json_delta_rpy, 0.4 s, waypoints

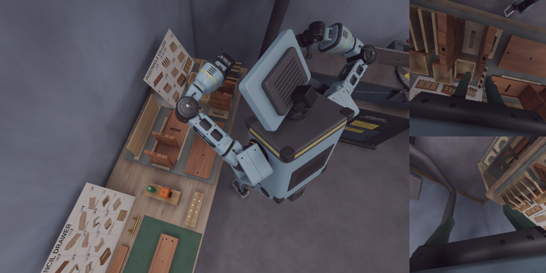R 427 -345 314, 42 1 -91, -1 100 1, 110. L 492 99 243, 14 14 -98, -66 75 1, 34. Base. Camera -71 498 1182, 34 -18 -92, -53 -85 -3

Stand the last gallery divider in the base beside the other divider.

{"right": {"position": {"x": -0.2, "y": 0.0, "z": 0.1}, "rotation": {"roll": 0.1, "pitch": 0.0, "yaw": 0.0}}, "left": {"position": {"x": 21.3, "y": -98.0, "z": -0.8}, "rotation": {"roll": -0.3, "pitch": 0.1, "yaw": 0.1}}, "base": {"forward": 0.1, "left": -0.2, "turn_left": 0.0}}
